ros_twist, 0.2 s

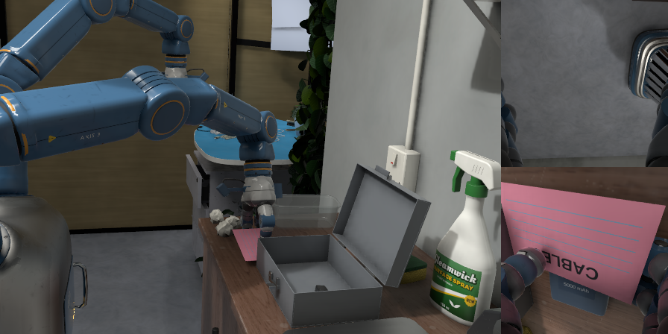R 547 108 34, 0 -34 -94, 0 94 -34, 59, tips 0 -42 116, 15 40 117, -15 40 117. L 420 590 214, 0 0 -100, 0 -100 0, 115, tips 0 72 116, 15 -71 117, -15 -71 117. Camera 261 -894 449, 24 94 -26, 97 -24 5

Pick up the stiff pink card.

right_twist: {linear: {x: 0.002, y: 0.009, z: 0.032}, angular: {x: -0.15, y: 0.01, z: 0.00}}
right_gripper: {position: 0.053}
right_thumb: {thumb_x: 0.000, thumb_y: 0.011, thumb_z: 0.000}
right_index: {index_x: 0.000, index_y: -0.011, index_z: 0.000}
right_middle: {middle_x: 0.000, middle_y: -0.011, middle_z: 0.000}
left_twist: {linear: {x: 0.000, y: 0.000, z: 0.000}, angular: {x: 0.00, y: 0.00, z: 0.00}}
left_gripper: {position: 0.115}
left_thumb: {thumb_x: 0.000, thumb_y: 0.000, thumb_z: 0.000}
left_index: {index_x: 0.000, index_y: 0.000, index_z: 0.000}
left_middle: {middle_x: 0.000, middle_y: 0.000, middle_z: 0.000}
